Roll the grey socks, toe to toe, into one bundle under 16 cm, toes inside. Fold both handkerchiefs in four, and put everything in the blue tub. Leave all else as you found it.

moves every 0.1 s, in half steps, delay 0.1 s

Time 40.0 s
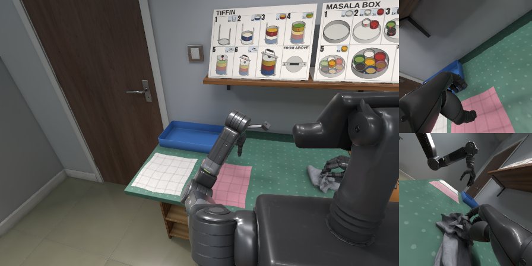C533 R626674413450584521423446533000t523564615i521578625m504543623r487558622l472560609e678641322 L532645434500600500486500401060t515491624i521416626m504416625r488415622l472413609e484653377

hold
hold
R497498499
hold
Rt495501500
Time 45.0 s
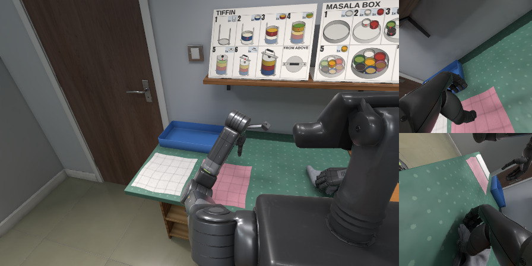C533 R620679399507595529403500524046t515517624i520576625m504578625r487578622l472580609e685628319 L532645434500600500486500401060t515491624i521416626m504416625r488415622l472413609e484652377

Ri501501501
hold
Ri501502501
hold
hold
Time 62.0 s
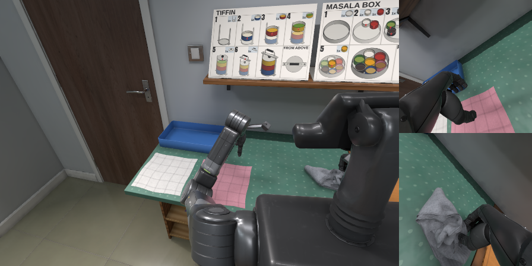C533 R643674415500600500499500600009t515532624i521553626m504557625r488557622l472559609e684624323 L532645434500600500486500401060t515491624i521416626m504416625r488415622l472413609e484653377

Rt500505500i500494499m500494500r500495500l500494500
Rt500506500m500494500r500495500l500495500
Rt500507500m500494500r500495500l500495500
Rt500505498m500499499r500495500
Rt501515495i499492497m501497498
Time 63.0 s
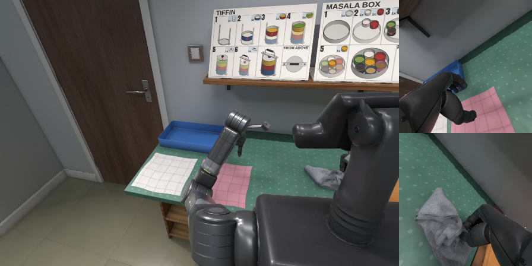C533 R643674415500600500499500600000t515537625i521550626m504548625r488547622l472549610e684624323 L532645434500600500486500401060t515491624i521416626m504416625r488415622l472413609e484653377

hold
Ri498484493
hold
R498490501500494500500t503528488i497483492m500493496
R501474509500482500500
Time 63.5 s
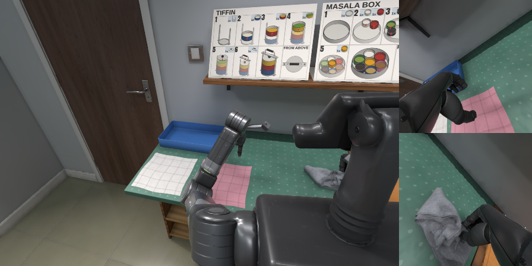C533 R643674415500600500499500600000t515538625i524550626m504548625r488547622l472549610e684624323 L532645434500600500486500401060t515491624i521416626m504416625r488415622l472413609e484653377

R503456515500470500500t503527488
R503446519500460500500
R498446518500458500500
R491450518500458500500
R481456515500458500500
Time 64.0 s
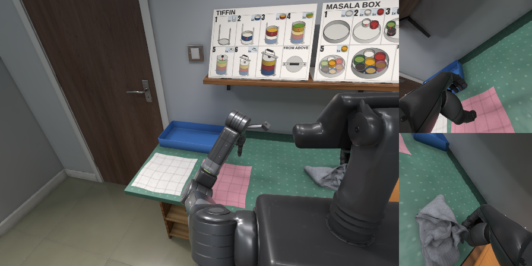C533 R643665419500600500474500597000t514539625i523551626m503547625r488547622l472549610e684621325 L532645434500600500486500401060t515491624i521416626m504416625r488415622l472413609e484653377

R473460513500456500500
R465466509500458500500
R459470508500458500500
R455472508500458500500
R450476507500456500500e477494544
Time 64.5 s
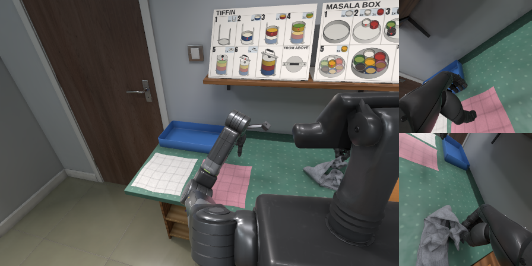C533 R636656422500600500439500579000t514539625i523551626m503547625r488547622l472549610e681620333 L532645434500600500486500401060t515491624i521416626m504416625r488415622l472413609e484653377

R448480505500458500500
R446482502500458500500
R444484499500458500500
R443486497499458498500
R441492494499458498500
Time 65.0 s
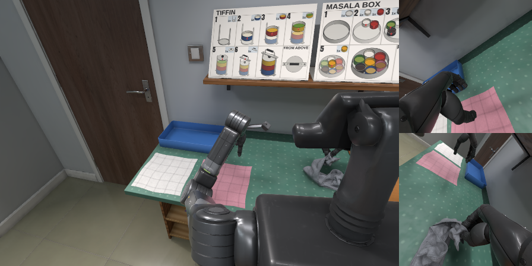C533 R623652424500600500415500553000t514539625i523551626m503547625r488547622l472549610e675620343 L532645434500600500486500401060t515491624i521416626m504416625r488415622l472413609e484653377

R438496490499458498500
R436500487499458498500
R435504485501458497500
R434508484501458497500
R435510481499458498500e463502534
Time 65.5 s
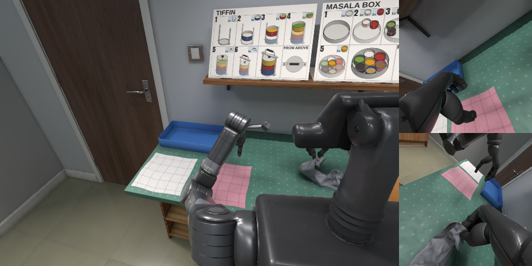C533 R608652421502600500402502519000t514539625i523551626m503547625r488547622l472549610e667621353 L532645434500600500486500401060t515491624i521416626m504416625r488415622l472413609e484653377

R433514479499458498500
R433518479501458497500
R433522479501458497500
R435526478501458497500
R436530475501458497500
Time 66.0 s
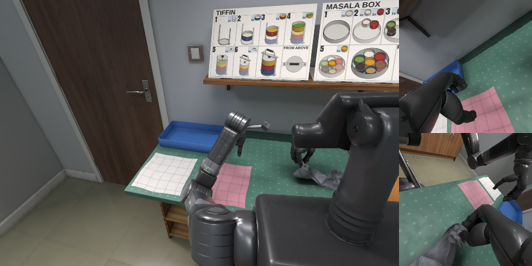C533 R592657417504600501401504484000t514539624i523551626m503547625r488547622l472549610e657622361 L532645434500600500486500401060t515491624i521416626m504416625r488415622l472413609e484653377

R437536474502458496500
R440540468501460494500
R444544455502460496500
R454546444502462496500e476518507
R464544435502464496500
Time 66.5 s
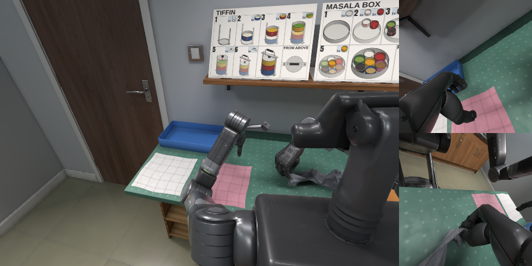C533 R579666410507600503412508454000t514539624i523551626m503547625r488547622l472549610e646627367 L531645434500600500486500401060t515491624i521416626m504416625r488415622l472413609e484653377

R474538436501472497500
R482532444500478500500
R489522462500486500500
R495510482
R498502494500498500500
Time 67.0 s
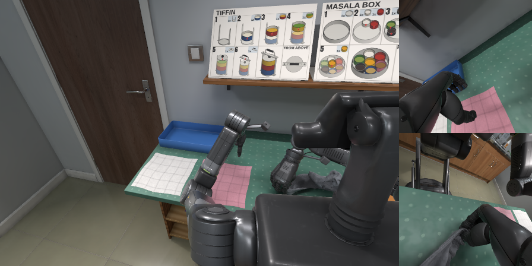C533 R573675397508599506425510435000t514539624i523551626m503547625r488547622l472549610e645631365 L532645434500600500486500401060t515491624i521416626m504416625r488415622l472413609e484652377

hold
hold
hold
hold
hold
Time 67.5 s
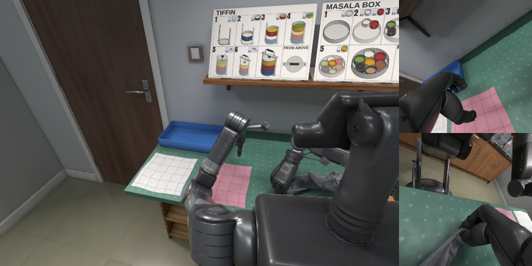C533 R573676397508600506425510435000t514539624i523551626m503547625r488547622l472549610e645632365 L531645434500600500486500401060t515491624i521416626m504416625r488415622l472413609e484652377

R501498497
hold
hold
hold
Rt503523490i497485494m501496498r500502500l500502500
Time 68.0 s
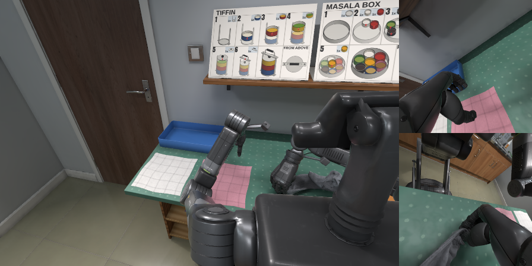C533 R573676397508600506425510435000t514539624i523551626m503547625r488547622l472549610e645632365 L531645434500600500486500401060t515491624i521416626m504416625r488415622l472413609e484652377

R502496499t502507496i498501499m500509500r499509501l498509501
Rt501485500i497520501m500522501r499526501l498526501
R501490497t500475500i496528500m501531501r499529501l499526500
R499468496t501472501i498523499m501523500r501519499l501518499
R503444498498504504500t500485500i499513498r501510498l501510499
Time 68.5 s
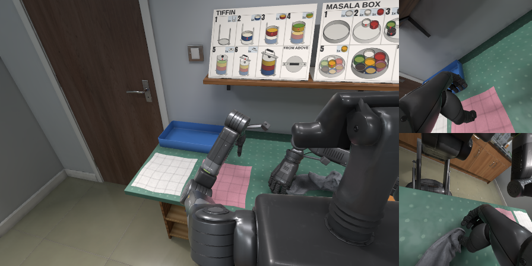C533 R573675396508600506425510435035t515523624i522571626m503573626r486574623l470574610e645632365 L531645434500600500486500401060t515491624i521416626m504416625r488415622l472413609e484652377

R519434504496514505500t500495500i499505499r501504499l502506499
R540440510496528508500i500502500
R554456512497536507500e554482474
R560468515497538507500t500501500
R562478514498538504500
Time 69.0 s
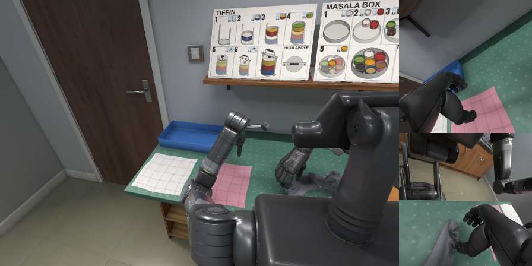C533 R580662398504600503414505449051t515514624i521580625m504580625r488580622l472582609e652627363 L531645434500600500486500401060t515491624i521416626m504416625r488415622l472413609e484652377

R561482512498538504500
R564484510498540504500
R566484509499540503500
R568486508499538503500
R568488505500538500500
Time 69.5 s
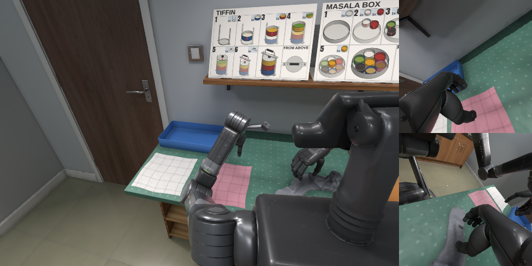C533 R596658401501600501402501480050t515514624i521580625m504580625r488580622l472582609e665626353 L532645434500600500486500401060t515491624i521416626m504416625r488415622l472413609e484653377

R570490504500540500500e548486449
R570492504500540500500
R570492504500538500500
R566494502500536500500
R559492502500532500500
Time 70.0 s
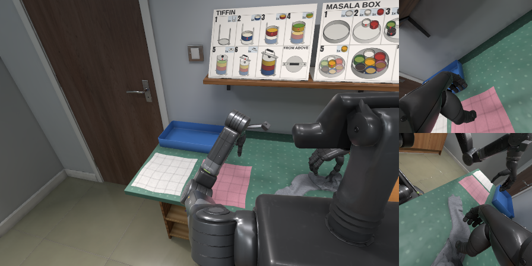C533 R613656403500600500401500513050t515514624i521580625m504580625r488580622l472582609e676623340 L532645434500600500486500401060t515491624i521416626m504416625r488415622l472413609e484653377

R549494501500528500500
R539494501500522500500
R529496500500516500500
R516496499
hold
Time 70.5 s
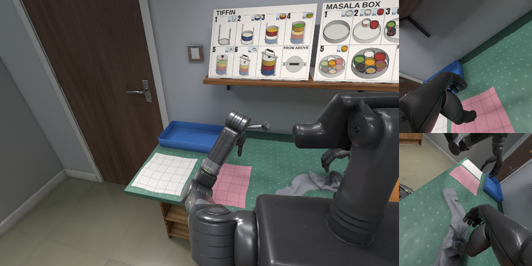C533 R624655404500600500405500532050t515514624i521580625m504580625r488580622l472582609e681622332 L532645434500600500486500401060t515491624i521416626m504416625r488415622l472413609e484653377

hold
hold
hold
hold
R496496501
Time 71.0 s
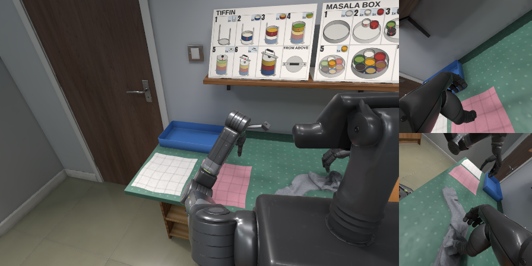C533 R624655404500600500405500532050t515514624i521580625m504580625r488580622l472582609e682621331 L532645434500600500486500401060t515491624i521416626m504416625r488415622l472413609e484653377

hold
hold
R498498497
hold
hold
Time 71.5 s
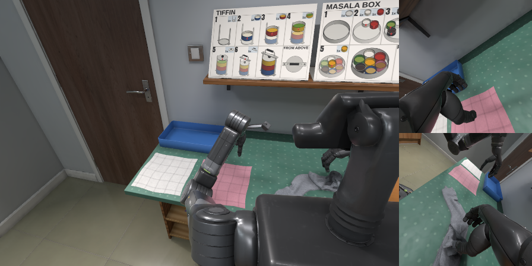C533 R624655404500600500405500532050t515514624i521580625m504580625r488580622l472582609e681621332 L532645434500600500486500401060t515491624i521416626m504416625r488415622l472413609e484653377

R499498498500514500500
R500498500500526500500
R502500499502536499500
R501500497502538499500
R501500497500540500500
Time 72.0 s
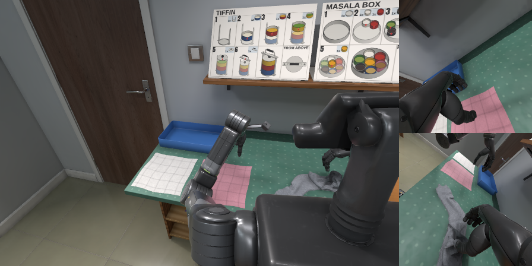C533 R624655404500600500412500548050t515514624i521580625m504580625r488580622l472582609e683621329 L532645434500600500486500401060t515491624i521416626m504416625r488415622l472413609e484653377

R501500497500542500500e510488479
R502500499500542500500
R502498499500542500500
R502500499500542500500
R501500497500540500500
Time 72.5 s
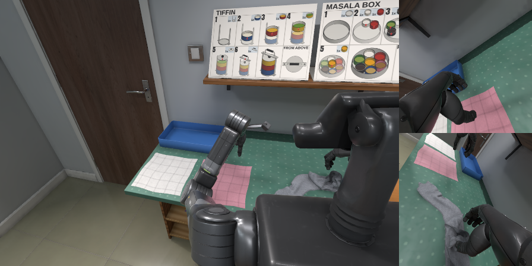C533 R625656404500600500432500573050t515514624i521580625m504580625r488580622l472582609e685619324 L532645434500600500486500401060t515491624i521416626m504416625r488415622l472413609e484653377

R501500497500540500500
R501500497500540500500
R501500497499542498500
R501500497499542498500
R500498500502540499500
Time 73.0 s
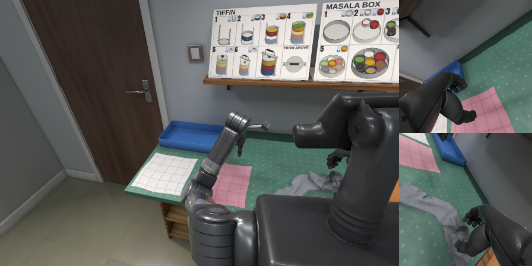C533 R626657403500600499464501593050t515514624i521580625m504580625r488580622l472582609e686619322 L532645434500600500486500401060t515491624i521416626m504416625r488415622l472413609e484653377

R500500500502540499500
R500500500500542500500
R501500497500542500500
R501500497500542500500
R501500497500540500500e489502524
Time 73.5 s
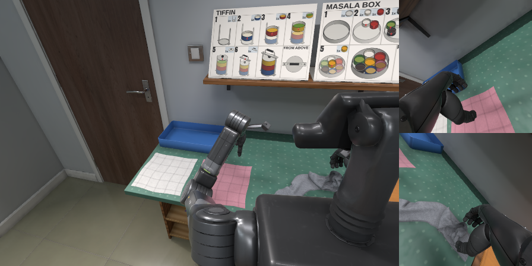C533 R626657404500600500495500600050t515514624i521580625m504580625r488580622l472582609e684620325 L532645434500600500486500401060t515491624i521416626m504416625r488415622l472413609e484653377

R502500499499542498500
R502500499499542498500
R499502498500540500500
R501502497500540500500
R501502497499540498500
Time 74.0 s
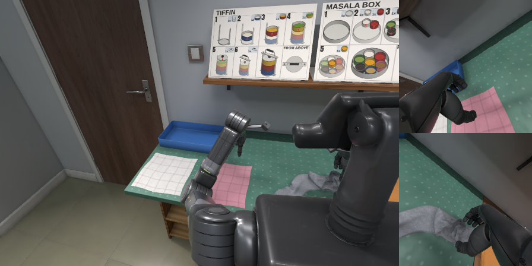C533 R627658404499600499533501594050t515514624i521580625m504580625r488580622l472582609e681622331 L532645434500600500486500401060t515491624i521416626m504416625r488415622l472413609e484653377

R502502499501542497500
R500502500502540499500
R502504499500542500500
R502504499499542498500e479504533
R502506499499542498500e479494533
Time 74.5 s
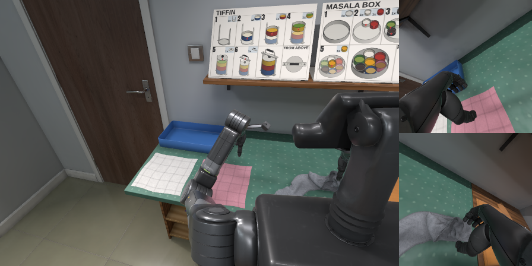C533 R628659404500600500560500580050t515514624i521580625m504580625r488580622l472582609e677625339 L532645434500600500486500401060t515491624i521416626m504416625r488415622l472413609e484653377

R502506499500540500500e482480531
R501508497500540500500e485474529
R502508499500540500500e484470530
R503510498499542498500e484468530
R503512498500542500500e483472528
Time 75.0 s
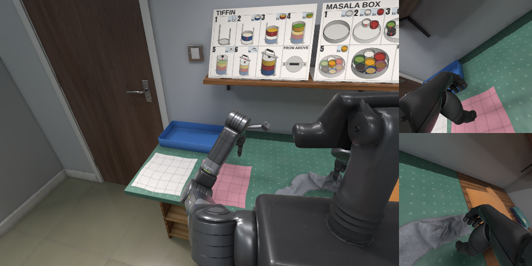C533 R628662404499600500586501551050t515514624i521580625m504580625r488580622l472582609e672621346 L532645434500600500486500401060t515491624i521416626m504416625r488415622l472413609e484652377

R502514499500540500500e482476527
R502516499500540500500e482474527
R503520498499540498500e481476525
R502530499500536500500e481484522
R502538499500530500500e483492518
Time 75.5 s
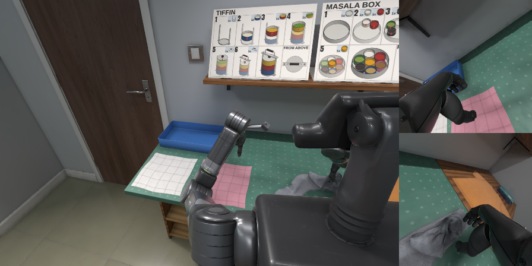C533 R629666403500600499598500519050t515514624i521580625m504580625r488580622l472582609e668614353 L532645434500600500486500401060t515491624i521416626m504416625r488415622l472413609e484653377

R500546500500522500500e486498514
R499542498500514500500e489496512
R499526498e493494507
hold
hold
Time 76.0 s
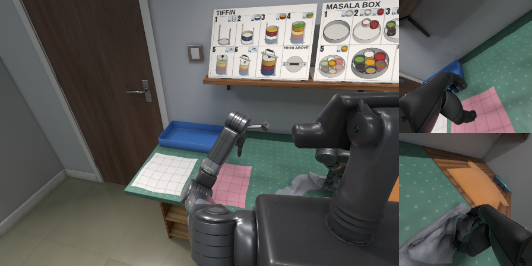C533 R629676404500600500600500505050t515514624i521580625m504580625r488580622l472582609e665613356 L532645434500600500486500401060t515491624i521416626m504416625r488415622l472413609e484653377

hold
hold
hold
hold
Rt500505500i500495500m500495500r500495500l500495500
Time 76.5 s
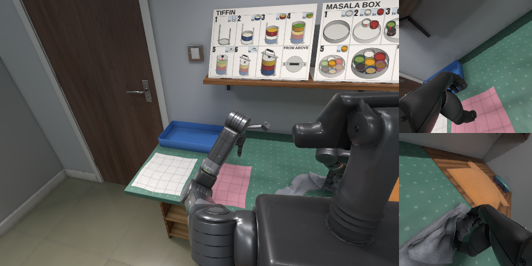C533 R629676404499600500600501505050t515514624i521580625m504580625r488580622l472582609e665612356 L532645434500600500486500401060t515491624i521416626m504416625r488415622l472413609e484652377

R499498498e498492504
Rt500505500i500495500r500495500l500495500e498490504
Rt500504500i500495500m500495500r500495500l500495500
Rt500503500r500495500l500495500
Rt500503500i500496500m500496500r500495500l500495500
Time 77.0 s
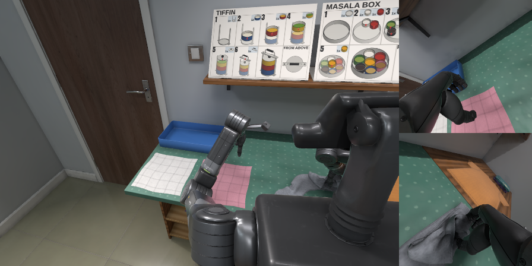C533 R629676404499600500600501505037t515521624i521573625m504573625r488572622l472575609e665611356 L532645434500600500486500401060t515491624i521416626m504416625r488415622l472413609e484653377

Rt500503500i500496500m500496500r500495500l500495500
R499498498t500504500i500496500m500496500r500495500l500495500
Rt500504500i500496500m500496500r500495500l500495500
Rt500504500i500496500m500496500r500495500l500495500
Rt500504500i500496500m500496500r500495500l500495500
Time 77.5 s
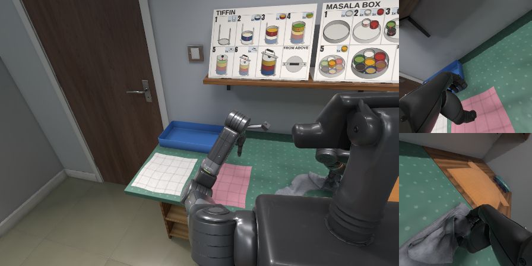C533 R629676404499600500600501505027t515525624i521567625m504567625r488565622l472567609e665611356 L532645434500600500486500401060t515491624i521416626m504416625r488415622l472413609e484653377

Rt500504500i500495500m500496500r500494500l500495500
Rt500504500i500495500m500496500r500494500l500495500
Rt500504500i500495500m500496500r500494500l500495500
Rt500505500i500495500m500495500r500494500l500495500
Rt500505500i500495500m500495500r500494500l501495500
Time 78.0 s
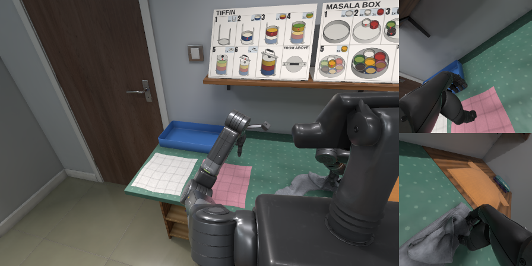C533 R629676404499600500600501505016t515530624i521561625m504561625r488557622l472560609e665611356 L532645434500600500486500401060t515491624i521416626m504416625r488415622l472413609e484653377

Rt500505500i500494500m500495500r500494500l501495500
Rt500505500i500494500m500495500r500494500l500495500
Rt500505500i500494500m500495500l500495500
Rt500505500i500493499m500495500l500495500
Rt500506500i500493498m500495500
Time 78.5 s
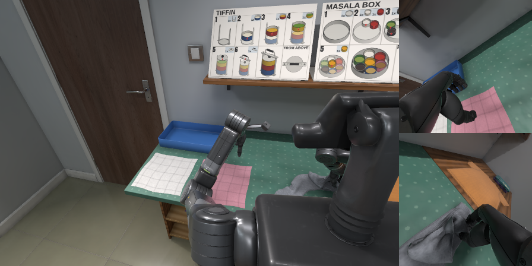C533 R629676404499600500600501505001t515537625i521553626m504553625r488547622l472551609e665611356 L532645434500600500486500401060t515491624i521416626m504416625r488415622l472413609e484653377

Rt500507500m500495500
Ri499496499m500498500
Rt501514495i498492497m500497498
Rt502523491i498486495m501494497
Rt503529488i498483493m501492496
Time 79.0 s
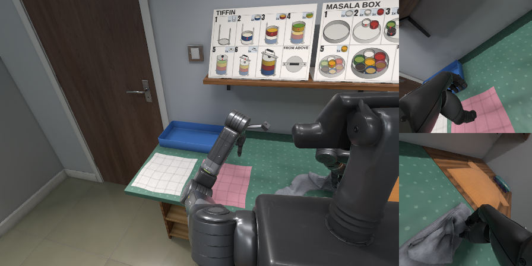C533 R629676404499600500600501505000t514538626i521551626m504549626r488547622l472548609e665611356 L532645434500600500486500401060t515491624i521416626m504416625r488415622l472413609e484653377

Rt504529488
Re497492502
R499500498
Re496484505
hold
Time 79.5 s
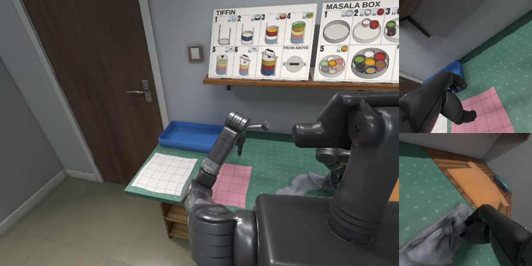C533 R629676404499600500600501505000t514539626i523550626m504549626r488547622l472548609e665610356 L532645434500600500486500401060t515491624i521416626m504416625r488415622l472413609e484652377

hold
hold
Re497488502
hold
R499496498
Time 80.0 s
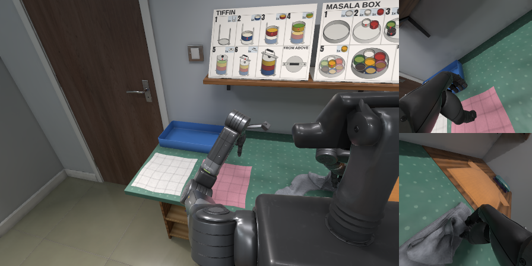C533 R629676404499600500600501505000t514539626i523550626m504549626r488547622l472548609e664608357 L532645434500600500486500401060t515491624i521416626m504416625r488415622l472413609e484653377

hold
R499496498
hold
hold
hold
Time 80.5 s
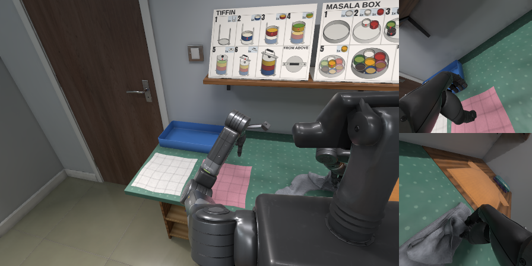C533 R629676404499600500600501505000t514539626i523550626m504549626r488547622l472548609e664607357 L532645434500600500486500401060t515491624i521416626m504416625r488415622l472413609e484652377

hold
hold
hold
hold
R506486501500488500500t504529487i497484493
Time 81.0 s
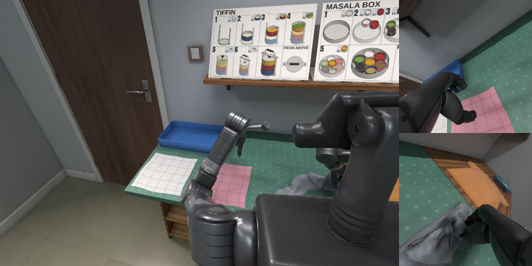C533 R629676404499600500600501505000t514539626i523550626m504549626r488547622l472548609e664607357 L532645434500600500486500401060t515491624i521416626m504416625r488415622l472413609e484652377

R513474501500474500500t504530487i497483493m501492496
R518464502502464499500
R520464501500462500500e528470470
R518464505500460500500
R514466507500460500500i500482492
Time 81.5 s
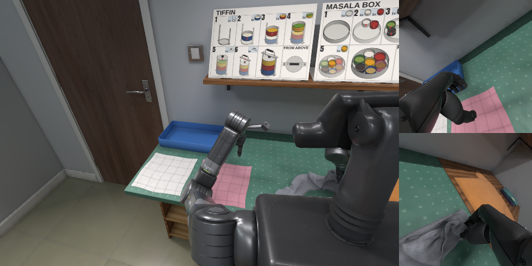C533 R633669404500600500596501529000t513539625i519551626m504549626r488547622l472548609e669603352 L532645434500600500486500401060t515491624i521416626m504416625r488415622l472413609e484652377

R510470508502458499500
R507472510502460499500
R505474511500460500500
R502476513500460500500
R500478514500458500500
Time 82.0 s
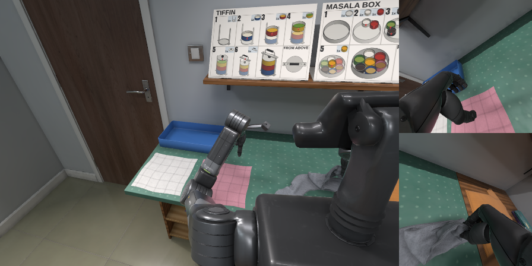C533 R635663407500600499580500560000t514539625i521551626m504549626r488547622l472548609e675599345 L532645434500600500486500401060t515491624i521416626m504416625r488415622l472413609e484652377

R500480514501458502500e516488473
R500480514501460502500
R497480514502460499500
R494482513502460499500
R493482514500460500500
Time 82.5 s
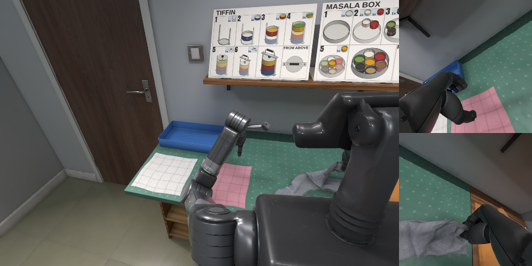C533 R635659411501600500555500584000t514539625i521551626m504549626r488547622l472548609e679597338 L532645434500600500486500401060t515491624i521416626m504416625r488415622l472413609e484652377

R493482514501460502500
R490482514501460502500
R488484511500460500500
R485484510500458500500
R482484509500460500500e505490489
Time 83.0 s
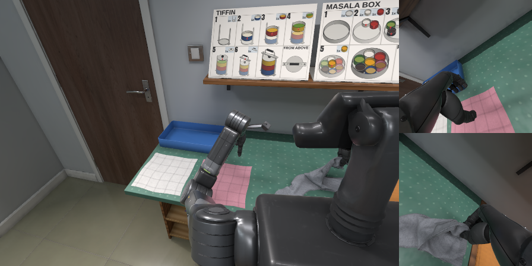C533 R633655414500600500527500596000t514539625i521551626m504550626r488547622l472548609e682597334 L532645434500600500486500401060t515491624i521416626m504416625r488415622l472413609e484652377

R481484508501460502500
R480484506501460502500
R477486505500460500500
R474486505500460500500
R471486503500460500500
